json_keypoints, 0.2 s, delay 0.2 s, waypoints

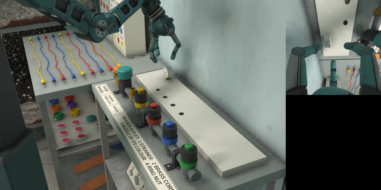R 578 -239 985, -1 1 -100, -15 99 1, 66, tips 0 -41 153, 36 21 152, -36 21 152. Base. Camera -560 -565 1468, 82 30 -48, 32 -95 -5
{"arm": {"points": [578.8, -240.1, 1105.3, 583.9, -281.9, 985.0, 571.2, -197.0, 985.6], "thumb": [0.0, -41.2, 152.7], "index": [35.8, 20.7, 152.0], "middle": [-35.6, 20.6, 152.1]}, "base": [0.0, 0.0, 0.000]}

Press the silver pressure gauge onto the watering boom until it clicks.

{"arm": {"points": [595.3, -254.6, 1089.3, 602.0, -296.9, 969.3, 588.5, -212.4, 969.3], "index": [35.6, 20.5, 151.9], "middle": [-35.2, 20.5, 152.0]}, "base": [0.2, 0.0, -0.001]}
